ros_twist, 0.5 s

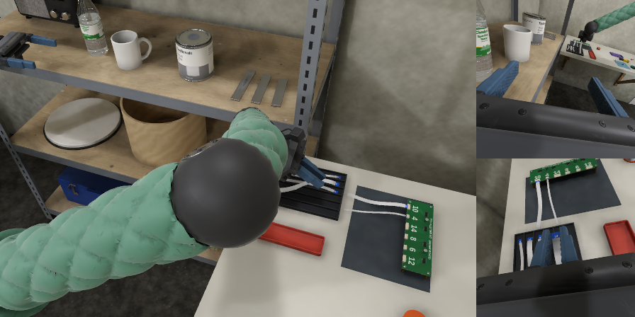R 553 -771 89, -3 -82 -58, -100 3 0, 14. L 728 66 187, 10 -99 -7, -100 -10 1, 110. Camera -126 -773 831, 67 20 -72, 28 -96 -1

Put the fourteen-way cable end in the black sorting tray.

right_twist: {linear: {x: -0.002, y: -0.064, z: -0.103}, angular: {x: 0.00, y: 0.01, z: 0.01}}
right_gripper: {position: 0.009}
left_twist: {linear: {x: -0.001, y: 0.001, z: 0.000}, angular: {x: 0.00, y: 0.00, z: 0.00}}
left_gripper: {position: 0.110}
